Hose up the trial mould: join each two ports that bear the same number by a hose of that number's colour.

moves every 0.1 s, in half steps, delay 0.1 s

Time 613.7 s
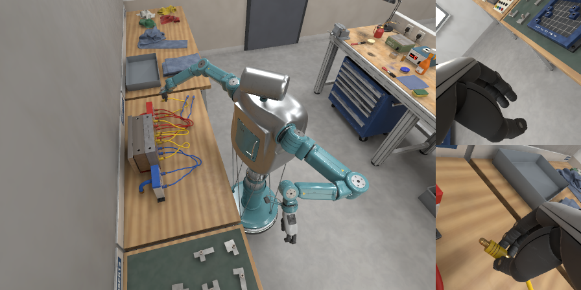C549 R393789620490599493445500583010t515534624i522560626m505558625e479713599 L569764347500600500480500598029t515475624i521431625m504431625e637721380

R504382505490486507500
R503374507487484508500e551492529
R504368508484482508500e541500522
R504368508484482508500
R504368508484482508500
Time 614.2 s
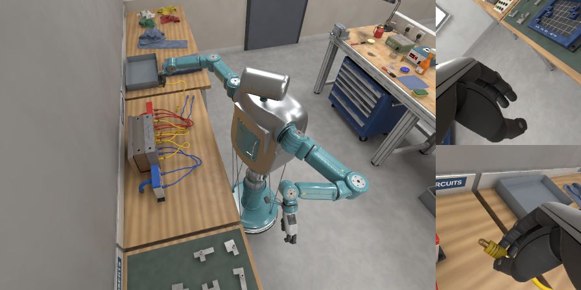C549 R394756622484597480433504575010t514534624i522560626m505558625e491710606 L569764347500600500480500598029t515475624i521431625m504431625e637721380

R504370508484482506500
R503368507484480506500
R501368506484482506500
R503368502484482506500
R509372491484482506500
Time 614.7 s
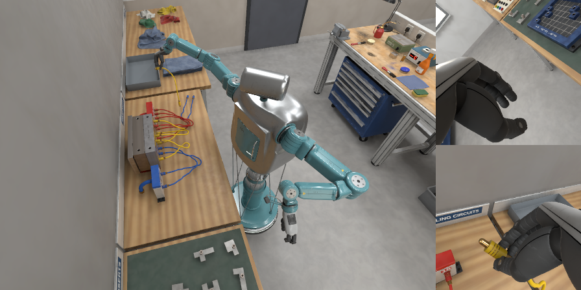C549 R395721623483591463422510561010t514534624i522559626m505559625e482706601 L569764347500600500480500598029t515475624i521431625m504431625e637721380

R517386463485482504500
R524400436486484502500
R533426410492488501500
R540452390496492499500
R545480380497494498500
